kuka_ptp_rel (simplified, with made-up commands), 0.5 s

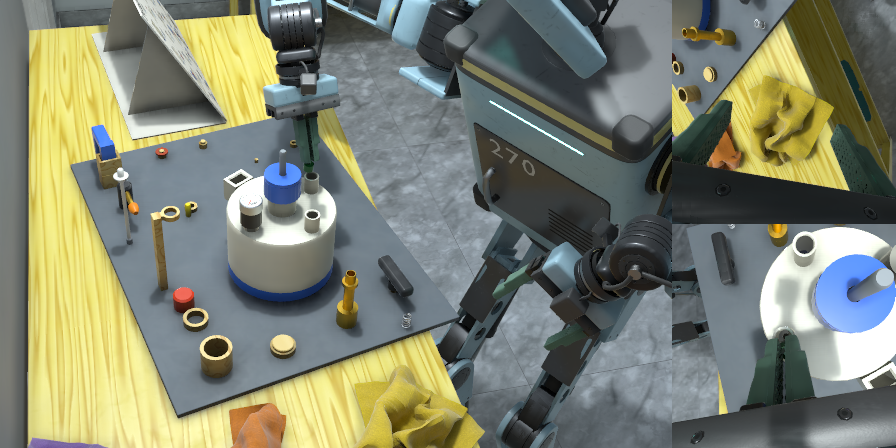R joints 132 89 -97 138 -72 76 -24, 333 -292 1031, 12 38 -92, 96 -29 0, 5. L joints 110 70 -77 143 97 -65 91, 343 166 1032, 16 -50 -85, -25 81 -52, 90. Torso joints 435. Base. Camera 1127 541 1911, -54 -52 -67, -73 68 6

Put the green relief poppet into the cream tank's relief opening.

R: PTP_REL {A1 -0.47, A2 -0.21, A3 -0.12, A4 0.16, A5 -0.38, A6 0.58, A7 -0.11}
R: GRIP(0.0)
